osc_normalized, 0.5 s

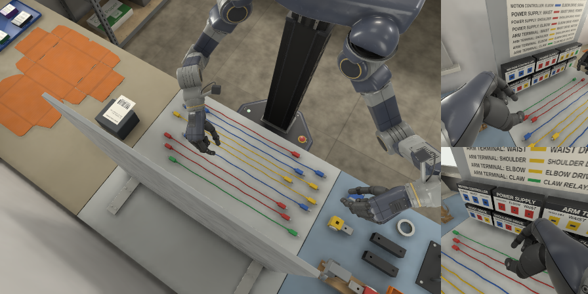R 460 -48 188, -2 61 -80, 99 13 8, 12, tips 15 28 124, 15 65 125, 6 44 74, -10 40 66, -21 39 60. L 417 364 277, -2 -62 -79, -96 24 -17, 12, tips 15 -28 124, 16 -65 125, 6 -44 74, -10 -40 66, -22 -39 60. Base. Camera 739 180 1056, -31 -23 -92, -54 84 -3

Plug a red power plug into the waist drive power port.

[0.109, 0.804, -0.235, -0.003, 0.062, -0.088, 0.76, 0.000, 0.000, 0.000, 0.000, 0.000, 0.000, 0.000, 0.000, 0.000, 0.000, 0.000, 0.000, 0.000, 0.000, 0.000, 0.000, 0.002, -0.001, 0.000, 0.000, 0.000, 0.76, 0.000, 0.000, 0.000, 0.000, 0.000, 0.000, 0.000, 0.000, 0.000, 0.000, 0.000, 0.000, 0.000, 0.000, 0.000, 0.000, 0.000, 0.000]
